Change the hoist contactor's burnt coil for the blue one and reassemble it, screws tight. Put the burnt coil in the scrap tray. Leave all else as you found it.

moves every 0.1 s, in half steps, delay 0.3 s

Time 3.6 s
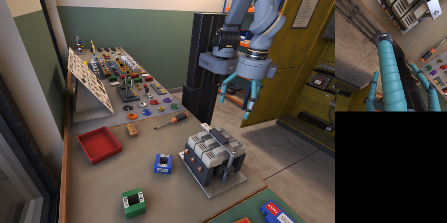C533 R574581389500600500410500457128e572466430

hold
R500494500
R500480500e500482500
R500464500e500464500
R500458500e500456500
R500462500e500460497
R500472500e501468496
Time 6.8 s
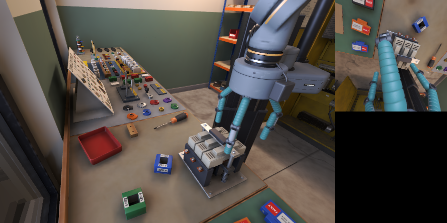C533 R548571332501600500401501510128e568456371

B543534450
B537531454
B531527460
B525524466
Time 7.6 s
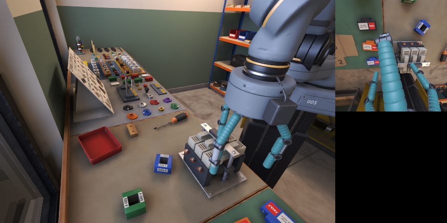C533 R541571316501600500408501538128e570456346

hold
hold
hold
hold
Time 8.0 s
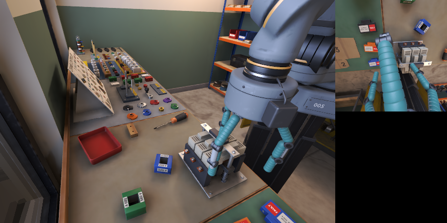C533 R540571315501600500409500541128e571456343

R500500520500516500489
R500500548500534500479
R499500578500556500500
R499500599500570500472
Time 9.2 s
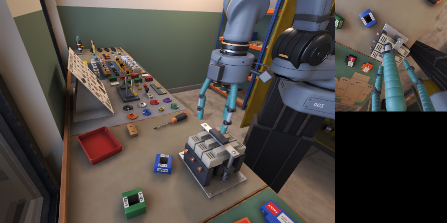C533 R541571355500600499489501599079e575451364

R500500498e501500472
Re501502470
Re502502474
Re502504476
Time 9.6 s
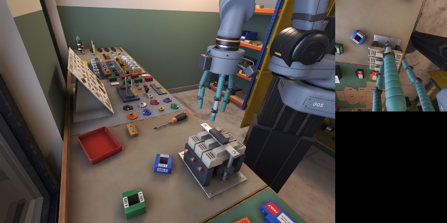C533 R541571367499600498518502598075e576450370

Re502504478
Re502504478
R500500500502500500500
Re500504480
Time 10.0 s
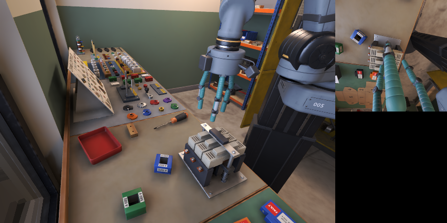C533 R541571366499600499517501599075e577451365

Re502506476
hold
Re504508482
hold
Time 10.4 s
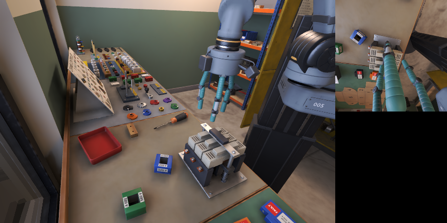C533 R540571366499600499517501599075e577451361

Re506510481
R500502520500518502491
R501510556496548504500
R499516582491572509500
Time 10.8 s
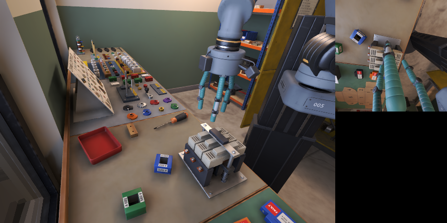C533 R541571366499600499517501599075e578452358

R498522591485580511500
R499526582479580514500
R501530574475580514500
R500536570471580513500
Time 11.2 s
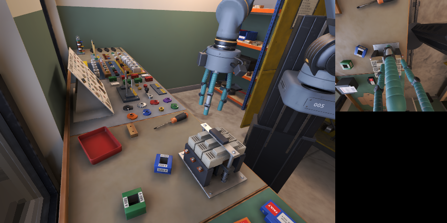C533 R540574378494600495552507585066e577454362

R496540569467580513500
R496542565461578514500
R497542560457576514500
R497542560451574513500
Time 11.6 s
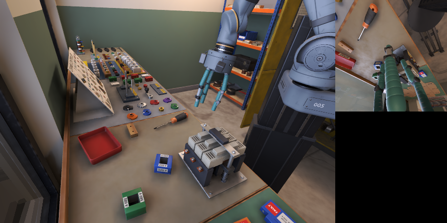C533 R540580392481597485586524545066e575458381

R495542561447572509500
R496542563442570505500
R495542561438566502500
R497542560434562500500
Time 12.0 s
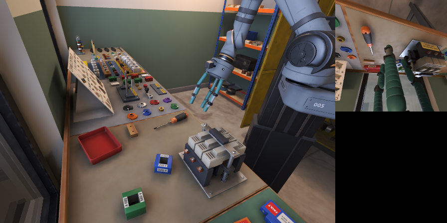C533 R539590407457585470590536474066e577470407

R499542558432558498500
R499542560429554494500
R499542560425548493500
R499538554431540492500
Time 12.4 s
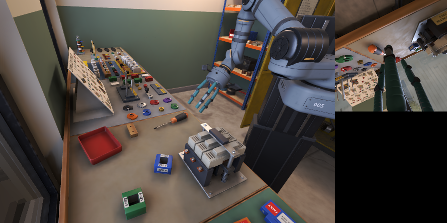C533 R538599421439568458564511424066e583489437

R500530542447530493500
R500518524467518495500
R501508508488508497500
hold
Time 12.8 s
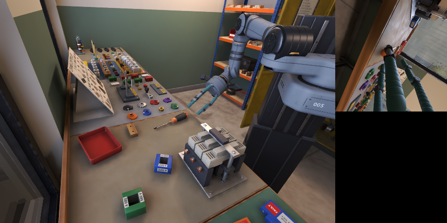C533 R538607432428548450539468413066e592513459

R498500500502502500500
hold
hold
R491502495497498506497
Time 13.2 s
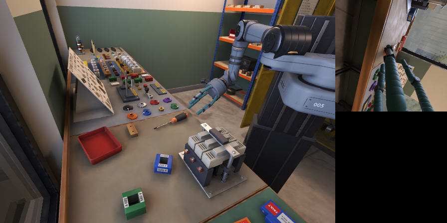C533 R538609435425542449531454417066e594520463

R481508488491498515494
R468514479486498521500
R461516473482500526494
R457516472482500528500
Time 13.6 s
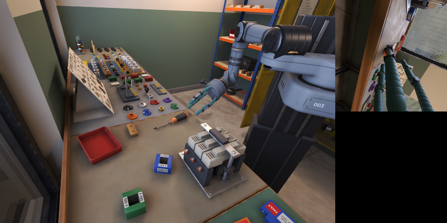C533 R537610434424539448533454417062e594521463

R457516470484500526492
R455514468488500519500
R455512468491502513500
R461510473495502509500
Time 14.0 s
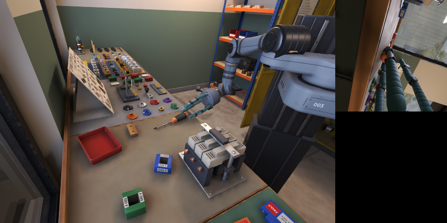C533 R528613429419517444543451424053e590539463

R474508482497502506500
R487504491
hold
hold
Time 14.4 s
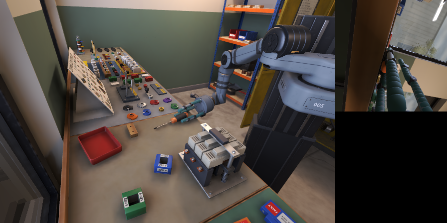C533 R520615423418506443547450427048e583552457

hold
hold
R500500500500500500472
hold
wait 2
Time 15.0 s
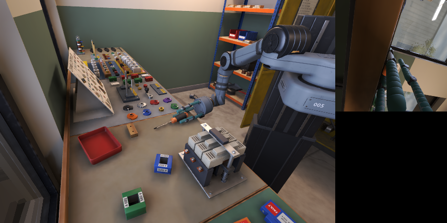C533 R519616422418505443547451427048e582554456

hold
hold
hold
hold
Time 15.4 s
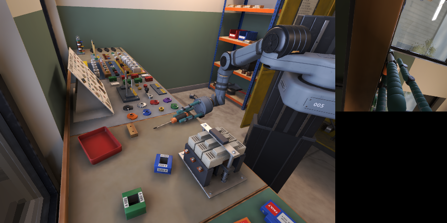C533 R519616422418505443547451427039e582554456

R500488500
R500470500
R502438498
R503414492502498498500
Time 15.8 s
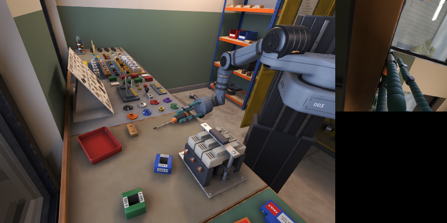C533 R519616422418505443547451427038e582554456

R506412475509498491500
R512422457515496487500
R516432438521496484500
R520440430524494480500
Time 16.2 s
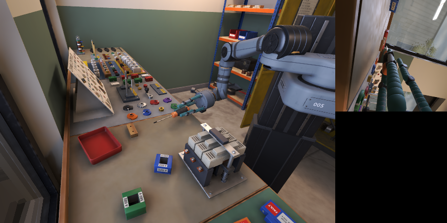C533 R519604421417508444546451426038e581540459

R521444424526494476500
R523446424526494476500
R523446424526492476500
R523446424524492476500e488368367
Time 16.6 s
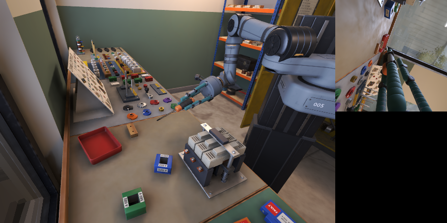C533 R522589410420527446540457419038e581510453

R523446424524492474500e497372332
R523446424526492474500e503382313
R523444426526492474500e514392304
R522444428526492474500e530414298
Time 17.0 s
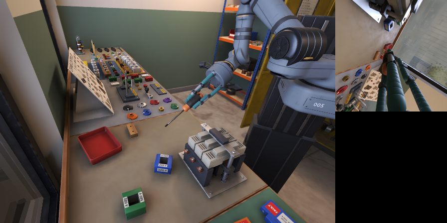C533 R527578394430552451536467413038e579480430

R522444428524490474500e546438305
R521442426524490474500e562454320
R521442426524490474500e572470345
R522442428524490474500e575484377
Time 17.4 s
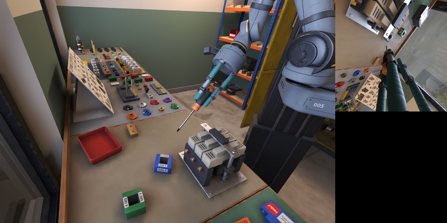C533 R533566378445574460535477409038e582457388

R522442428522490472500
R522442428522490472500
R522442428522490472500
R522444430521490470500
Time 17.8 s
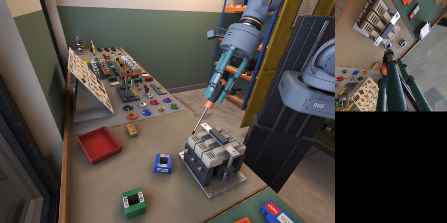C533 R538554362465589472538486409038e598449354

R520454434520492472500
R519468440516492474500
R514498457510494481500
R508526473505496488500
